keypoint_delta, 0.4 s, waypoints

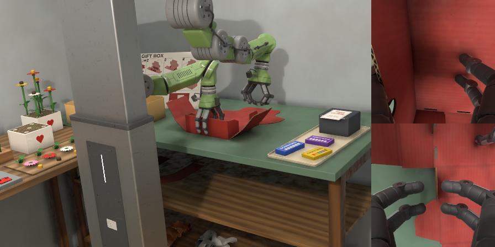R 245 533 1939, -22 95 -20, -74 -3 67, 21, tips 18 -19 131, 18 19 130, -18 18 130, -18 -19 131. L 49 608 1911, -4 100 -6, 66 7 75, 77, tips 19 46 147, 18 -47 147, -18 -46 147, -18 44 147. Base. Camera 629, -3 29 96, 100 9 0

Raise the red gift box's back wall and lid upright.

R502508501496500504503501498t500500500i500499500m500500499r500501500 L502513503496502497490495491t499506500i500503500m500501501r500517500 B500500500
